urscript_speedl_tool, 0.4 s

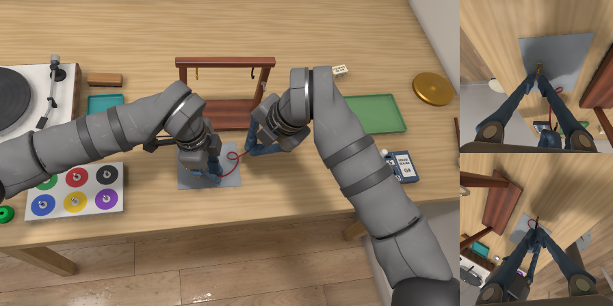R 117 646 353, -19 97 15, 72 24 -65, 0. L 34 724 318, 30 95 -5, 15 0 99, 8. Camera 750, 9 88 46, 100 -10 0

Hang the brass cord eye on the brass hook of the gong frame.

speedl(in_tool([0.000, 0.000, 0.000, 0.00, 0.00, 0.00]), a=5) # right
rq_move(249) # right
speedl(in_tool([0.005, -0.001, 0.016, 0.00, 0.00, 0.00]), a=5) # left
rq_move(236) # left
